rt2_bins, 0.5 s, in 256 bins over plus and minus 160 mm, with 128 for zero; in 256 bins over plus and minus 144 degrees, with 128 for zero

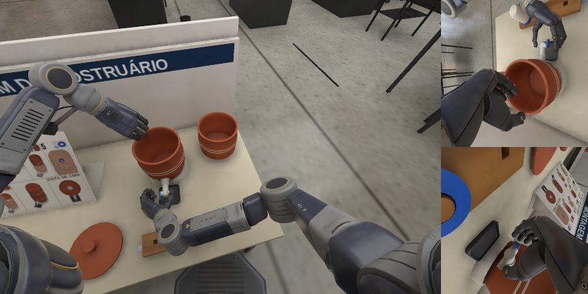R 365 221 71, 90 -4 -44, -8 97 -25, 59, tips 12 10 124, 21 84 125, 3 84 126, -13 85 122, -27 87 109. L 499 292 283, 51 11 -86, 40 85 35, 36, tips 15 -21 124, 21 -72 125, 4 -72 125, -13 -73 122, -27 -75 109. Base. Head 0 54. Camera 106 2 738, 58 0 -81, 0 -100 0

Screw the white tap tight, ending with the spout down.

0 129 126 117 128 128 128 90 130 127 128 128 128 128 128 128 128 128 128 128 128 128 128 128 128 128 128 128 128 159 128 128 128 128 128 128 128 128 128 128 128 128 128 128 128 128 128 128 128 128
